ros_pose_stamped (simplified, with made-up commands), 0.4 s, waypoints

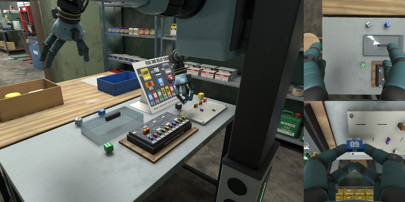R 275 -224 108, -37 0 -93, 0 -100 0, 21, tips 19 -18 129, 19 20 131, -19 5 126, -19 -4 126. L 436 294 368, 45 0 -89, 0 -100 0, 112, tips 19 66 131, 19 -66 131, -19 -66 131, -19 66 131. Base. Camera -220 600 491, 62 -69 -38, -74 -67 0
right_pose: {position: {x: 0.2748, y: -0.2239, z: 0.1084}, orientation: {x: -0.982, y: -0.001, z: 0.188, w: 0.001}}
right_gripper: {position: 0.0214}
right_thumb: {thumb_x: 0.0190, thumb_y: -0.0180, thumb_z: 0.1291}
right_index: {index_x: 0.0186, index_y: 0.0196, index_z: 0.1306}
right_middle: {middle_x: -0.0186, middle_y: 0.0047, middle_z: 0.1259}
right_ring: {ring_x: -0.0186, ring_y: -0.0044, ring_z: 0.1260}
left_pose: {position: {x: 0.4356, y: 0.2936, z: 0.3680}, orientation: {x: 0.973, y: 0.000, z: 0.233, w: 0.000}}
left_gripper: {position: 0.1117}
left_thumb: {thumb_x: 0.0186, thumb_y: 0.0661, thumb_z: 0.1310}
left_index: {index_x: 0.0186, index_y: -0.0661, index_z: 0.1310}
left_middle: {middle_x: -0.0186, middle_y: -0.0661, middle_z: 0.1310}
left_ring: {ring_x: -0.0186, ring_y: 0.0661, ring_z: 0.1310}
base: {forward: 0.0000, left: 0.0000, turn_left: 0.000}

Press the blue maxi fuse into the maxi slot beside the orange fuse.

right_pose: {position: {x: 0.2655, y: -0.1252, z: 0.1254}, orientation: {x: -0.981, y: -0.003, z: 0.194, w: -0.011}}
right_gripper: {position: 0.0067}
right_thumb: {thumb_x: 0.0185, thumb_y: 0.0135, thumb_z: 0.1116}
right_index: {index_x: 0.0186, index_y: -0.0284, index_z: 0.0936}
right_middle: {middle_x: -0.0186, middle_y: -0.0277, middle_z: 0.0989}
right_ring: {ring_x: -0.0186, ring_y: 0.0281, ring_z: 0.0985}
left_pose: {position: {x: 0.4362, y: 0.2944, z: 0.3676}, orientation: {x: 0.973, y: 0.000, z: 0.233, w: 0.001}}
base: {forward: -0.0001, left: -0.0002, turn_left: 0.000}
